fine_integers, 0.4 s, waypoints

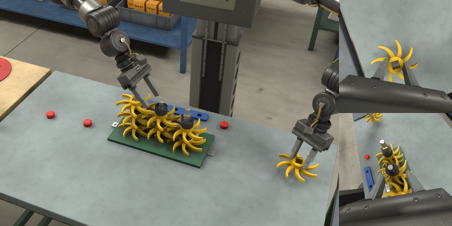R 564 -51 1026, 11 60 -79, 98 -18 0, 57. L 560 448 914, 29 -18 -94, -53 -84 0, 40. Base. Camera 1608 386 1932, -72 -25 -65, -34 94 1
56378,-5116,102565,-20236,-16903,-6842,5722,56029,44785,91364,28822,-8364,5173,4040,0,0,0

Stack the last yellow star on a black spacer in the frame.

57174,-19503,102109,-21890,-15844,-6813,5722,56112,32258,98846,28806,-8333,5061,90,-22,0,1
